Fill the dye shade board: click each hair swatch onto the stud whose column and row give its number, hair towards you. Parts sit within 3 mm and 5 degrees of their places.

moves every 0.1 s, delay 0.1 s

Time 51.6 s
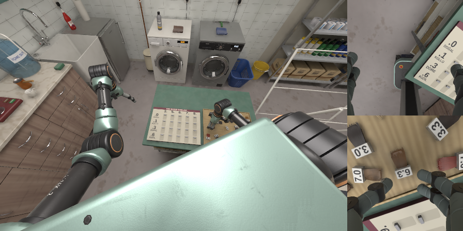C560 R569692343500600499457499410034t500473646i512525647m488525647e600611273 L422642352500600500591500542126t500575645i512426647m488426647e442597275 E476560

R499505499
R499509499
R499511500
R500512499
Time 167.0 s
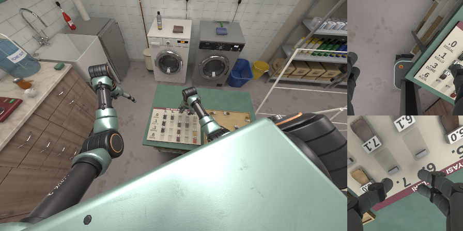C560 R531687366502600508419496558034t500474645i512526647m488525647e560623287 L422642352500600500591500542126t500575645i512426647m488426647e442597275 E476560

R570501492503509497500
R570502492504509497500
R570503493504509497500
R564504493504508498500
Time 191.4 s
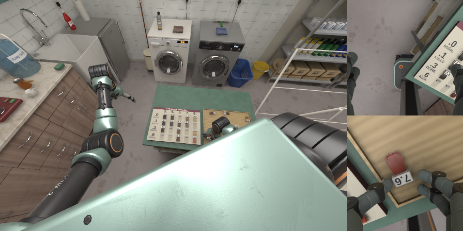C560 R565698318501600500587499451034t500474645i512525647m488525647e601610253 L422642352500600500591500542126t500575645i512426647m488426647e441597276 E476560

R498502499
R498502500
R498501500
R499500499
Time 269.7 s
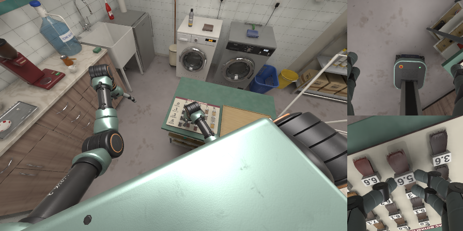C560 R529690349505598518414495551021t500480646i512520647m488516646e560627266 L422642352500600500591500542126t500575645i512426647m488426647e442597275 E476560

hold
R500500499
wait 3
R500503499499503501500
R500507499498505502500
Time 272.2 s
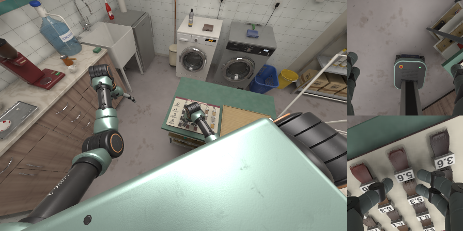C560 R529693348504599515417495555033t500474646i512525647m488523647e560627267 L422642352500600500591500542126t500575645i512426647m488426647e442597275 E476560

R487496506501500503500
R487500505
R491503503501500501500
R496507500501500501500
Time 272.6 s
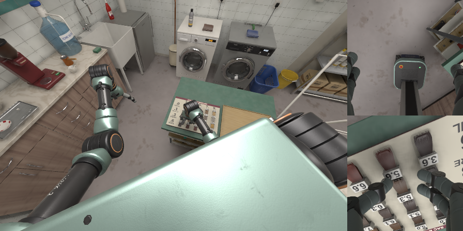C560 R525691351501599516417492555034t500474646i512525647m488525647e557627269 L422642352500600500591500542126t500575645i512426647m488426647e442597275 E476560

R501509499
R502511498
R502513498
hold
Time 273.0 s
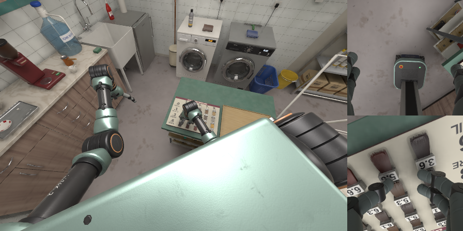C560 R524693352501599517417492555032t500476644i512525647m488525647e556627271 L422642352500600500591500542126t500575645i512426647m488426647e442597277 E476560

Rt500497502
Rt500496502
hold
R501509499t500491503i500505500m500504500
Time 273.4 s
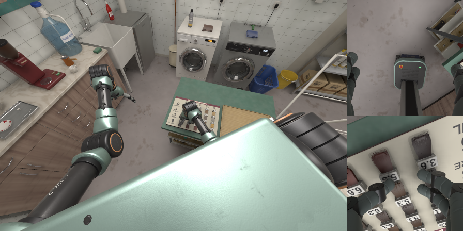C560 R524694352502599516417492555032t500476644i512525647m488525647e556627271 L422643352500600500591500542126t500575645i512426647m488426647e442597277 E476560

R501497499t500480502i500515499m500513500
R501483499t500468501i500523499m500521500
R505472499t500458498i500526500m500526500
R511468497500500501500t500477499i500522500m500523500
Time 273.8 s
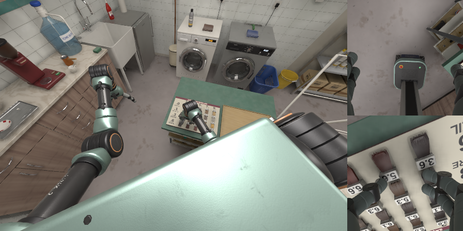C560 R524689351501599516417492555069t500454646i512541647m488539647e558627269 L422643352500600500591500542126t500575645i512426647m488426647e442597275 E476560

R525472495498500500500t500493500
R538478496496500500500
R552483496495500500500
R561486496495500500500t500502500
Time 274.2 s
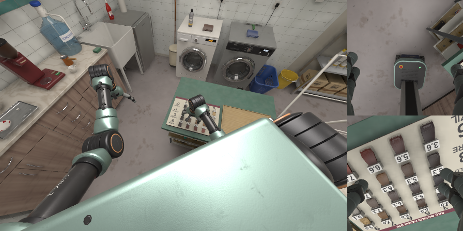C560 R533680351500599514417493555101t500439645i512557647m488557647e568625271 L422642352500600500591500542126t500575645i512426647m488426647e442597276 E476560

R565489496494500500500
R562492495494500500500
R559494495494500500500
R553496495495500500500
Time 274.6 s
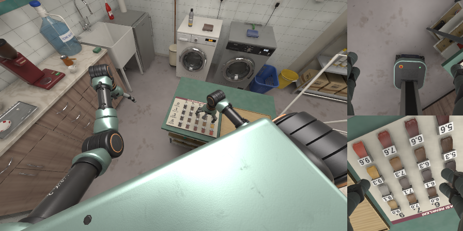C560 R561675349501600505417498556100t500441646i512558647m488558647e604607277 L422642352500600500591500542126t500575645i512426647m488426647e441597275 E476560

R538496496
R525497497498500500500
R511497498
hold
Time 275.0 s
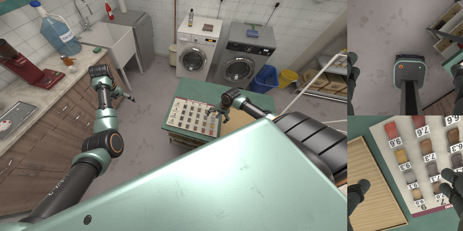C560 R576675348500600500417500556100t500441646i512558647m488558647e614595280 L422642352500600500591500542126t500575645i512426647m488426647e441597275 E476560

hold
hold
hold
hold
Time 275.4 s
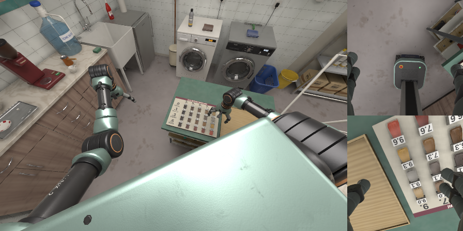C560 R576674348500600500417500555100t500441646i512558647m488558647e614595280 L422642352500600500591500542126t500575645i512426647m488426647e442597275 E476560

hold
hold
hold
hold
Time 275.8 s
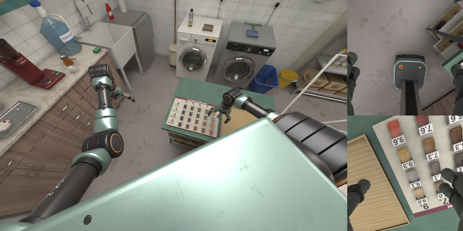C560 R576674348500600500417500555100t500441646i512558647m488558647e614595280 L422642352500600500591500542126t500575645i512426647m488426647e441597275 E476560

hold
hold
hold
hold
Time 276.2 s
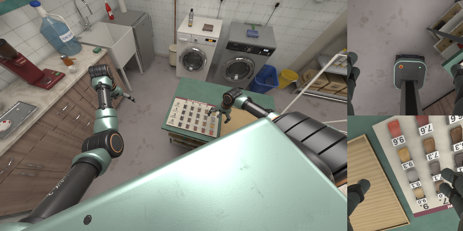C560 R576674348500600500417500555100t500441646i512558647m488558647e614595280 L422642352500600500591500542126t500575645i512426647m488426647e442597275 E476560

done
